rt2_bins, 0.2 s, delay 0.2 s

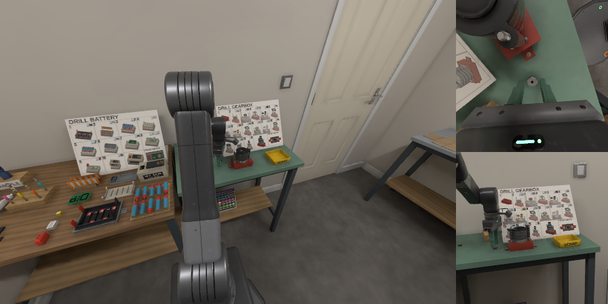R 553 -144 882, 0 0 -100, -92 38 0, 33. Base. Camera -84 -23 1427, 78 -21 -59, -26 -97 0

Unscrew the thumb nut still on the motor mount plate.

0 126 106 162 128 128 80 178 128 128 128
